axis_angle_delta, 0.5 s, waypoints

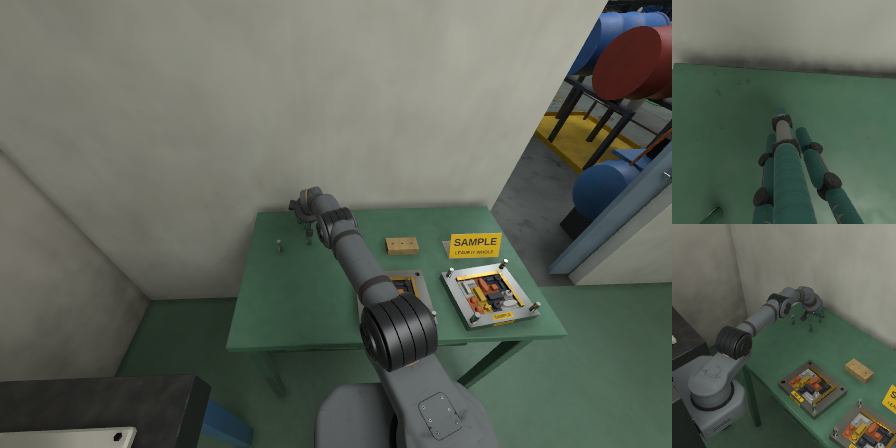R 851 269 880, 55 19 -82, 66 -69 29, 30. Base. Camera 21 165 1696, 70 -3 -72, -4 -100 0

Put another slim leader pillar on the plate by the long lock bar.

position: 0.0 0.0 0.0; rotation: -0.04 0.03 -1.00 0.4; gripper: 0.7
base: 0.0 0.0 0.0
